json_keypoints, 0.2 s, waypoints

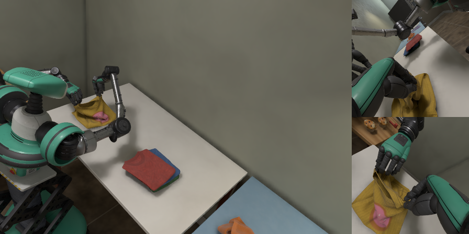R 535 36 185, -1 -8 -100, 10 99 -8, 0, tips 16 38 125, 22 53 126, 3 52 125, -13 47 122, -28 49 110. L 428 119 113, 4 -40 -91, 8 91 -40, 0, tips 15 -40 125, 22 -51 126, 5 -47 126, -13 -47 122, -28 -49 109. Base. Camera -484 -974 1197, 72 33 -61, 54 -82 18
{"right": {"points": [536.1, 45.0, 304.3, 533.6, 25.9, 185.4, 535.6, 45.8, 183.9], "thumb": [15.8, 38.4, 125.3], "index": [21.6, 52.6, 126.3], "middle": [3.0, 51.7, 125.3], "ring": [-12.7, 47.2, 121.8], "little": [-28.0, 48.7, 109.6]}, "left": {"points": [423.8, 167.9, 222.7, 429.0, 128.6, 109.0, 427.4, 110.3, 117.0], "thumb": [15.3, -39.7, 125.0], "index": [21.6, -50.9, 125.8], "middle": [4.8, -47.2, 125.6], "ring": [-12.6, -47.2, 121.9], "little": [-27.9, -49.3, 109.3]}, "base": [0.0, 0.0, 0.000]}

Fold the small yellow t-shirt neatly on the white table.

{"right": {"points": [535.2, 46.9, 301.8, 532.8, 27.7, 183.0, 534.8, 47.5, 181.4], "thumb": [21.4, 82.5, 99.6], "index": [18.1, 26.0, 113.2], "middle": [4.9, 39.6, 118.6], "ring": [-12.7, 47.9, 121.8], "little": [-27.8, 49.1, 109.6]}, "left": {"points": [423.7, 167.9, 222.7, 428.9, 128.6, 109.0, 427.4, 110.3, 117.0], "thumb": [20.9, -82.3, 99.7], "index": [18.5, -25.3, 112.9], "middle": [5.6, -35.3, 118.6], "ring": [-12.6, -47.9, 121.8], "little": [-27.9, -50.0, 109.2]}, "base": [0.0, 0.1, 0.000]}
